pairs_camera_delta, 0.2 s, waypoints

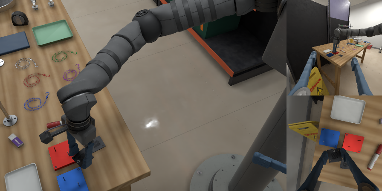R -193 188 861, -12 73 67, -73 -52 44, 45. L 256 196 630, -95 -19 26, 32 -62 72, 124. Camera 867, 0 -64 -77

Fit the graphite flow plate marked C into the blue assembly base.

R: position x=-22 y=+28 z=-24 rotation rx=+0.0 ry=+7.9 rz=+10.3 grip=-6 | L: position x=+0 y=+0 z=+0 rotation rx=+0.0 ry=+0.0 rz=+0.1
